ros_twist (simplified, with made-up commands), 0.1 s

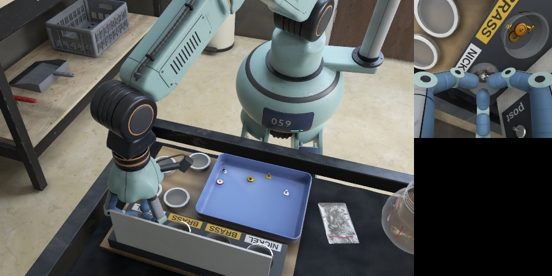R 537 -281 55, 1 0 -100, 100 -7 1, 13, tips 0 -15 132, 12 7 132, -13 8 132. Base. Camera 982 -84 668, -74 -12 -66, -16 99 0

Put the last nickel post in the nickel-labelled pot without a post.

twist: {linear: {x: -0.064, y: 0.133, z: 0.006}, angular: {x: 0.00, y: 0.00, z: -0.15}}
gripper: {position: 0.015}
thumb: {thumb_x: 0.000, thumb_y: 0.000, thumb_z: 0.000}
index: {index_x: 0.000, index_y: 0.000, index_z: 0.000}
middle: {middle_x: 0.000, middle_y: 0.000, middle_z: 0.000}
cmd_vel: {linear: {x: 0.000, y: 0.000}, angular: {z: 0.00}}
